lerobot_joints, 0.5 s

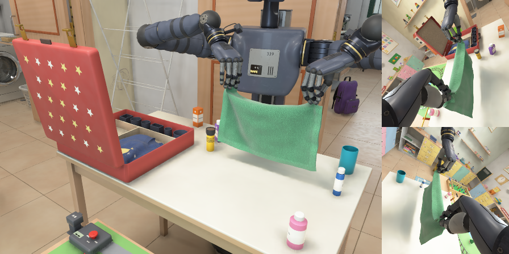R joints 104 40 -81 113 88 -63 28, 489 -26 277, 7 8 -99, 63 77 11, 0, tips 15 41 125, 21 54 126, 2 50 126, -12 47 122, -27 49 109. L joints 98 56 -78 88 119 -73 -35, 553 220 277, 4 -10 -99, -35 93 -11, 0, tips 14 -39 125, 21 -52 126, 7 -53 126, -13 -47 121, -28 -49 110. Torso joints 585. Base. Camera 1435 230 533, -85 -36 -38, -39 92 0
{"right_j1.pos": 103.8, "right_j2.pos": 39.7, "right_j3.pos": -81.5, "right_j4.pos": 112.8, "right_j5.pos": 87.8, "right_j6.pos": -62.5, "right_j7.pos": 28.0, "right_grip.pos": 0, "right_thumb_x.pos": 14.8, "right_thumb_y.pos": 40.9, "right_thumb_z.pos": 124.7, "right_index_x.pos": 21.3, "right_index_y.pos": 53.6, "right_index_z.pos": 126.4, "right_middle_x.pos": 2.0, "right_middle_y.pos": 50.1, "right_middle_z.pos": 126.2, "right_ring_x.pos": -12.3, "right_ring_y.pos": 47.0, "right_ring_z.pos": 121.5, "right_little_x.pos": -27.3, "right_little_y.pos": 49.1, "right_little_z.pos": 109.0, "left_j1.pos": 98.4, "left_j2.pos": 55.9, "left_j3.pos": -78.2, "left_j4.pos": 88.5, "left_j5.pos": 119.0, "left_j6.pos": -73.1, "left_j7.pos": -35.3, "left_grip.pos": 0, "left_thumb_x.pos": 14.0, "left_thumb_y.pos": -38.5, "left_thumb_z.pos": 124.7, "left_index_x.pos": 21.0, "left_index_y.pos": -52.0, "left_index_z.pos": 126.2, "left_middle_x.pos": 6.9, "left_middle_y.pos": -53.1, "left_middle_z.pos": 126.4, "left_ring_x.pos": -12.6, "left_ring_y.pos": -46.9, "left_ring_z.pos": 121.1, "left_little_x.pos": -27.7, "left_little_y.pos": -49.2, "left_little_z.pos": 109.6, "t1.pos": 584.9, "forward.pos": 0.0, "left.pos": 0.0, "turn_left.pos": 0.0}

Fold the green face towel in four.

{"right_j1.pos": 103.8, "right_j2.pos": 39.7, "right_j3.pos": -81.5, "right_j4.pos": 112.8, "right_j5.pos": 87.8, "right_j6.pos": -62.5, "right_j7.pos": 28.0, "right_grip.pos": 0, "right_thumb_x.pos": 20.6, "right_thumb_y.pos": 80.1, "right_thumb_z.pos": 101.7, "right_index_x.pos": 19.3, "right_index_y.pos": 29.7, "right_index_z.pos": 114.9, "right_middle_x.pos": 4.8, "right_middle_y.pos": 38.1, "right_middle_z.pos": 118.9, "right_ring_x.pos": -12.3, "right_ring_y.pos": 47.0, "right_ring_z.pos": 121.2, "right_little_x.pos": -27.1, "right_little_y.pos": 50.0, "right_little_z.pos": 108.9, "left_j1.pos": 98.4, "left_j2.pos": 55.9, "left_j3.pos": -78.2, "left_j4.pos": 88.5, "left_j5.pos": 118.9, "left_j6.pos": -73.1, "left_j7.pos": -35.3, "left_grip.pos": 0, "left_thumb_x.pos": 20.5, "left_thumb_y.pos": -78.1, "left_thumb_z.pos": 102.4, "left_index_x.pos": 18.9, "left_index_y.pos": -27.7, "left_index_z.pos": 114.3, "left_middle_x.pos": 5.2, "left_middle_y.pos": -39.8, "left_middle_z.pos": 119.4, "left_ring_x.pos": -12.7, "left_ring_y.pos": -46.9, "left_ring_z.pos": 121.1, "left_little_x.pos": -27.6, "left_little_y.pos": -49.2, "left_little_z.pos": 109.5, "t1.pos": 585.0, "forward.pos": 0.0, "left.pos": 0.0, "turn_left.pos": 0.0}
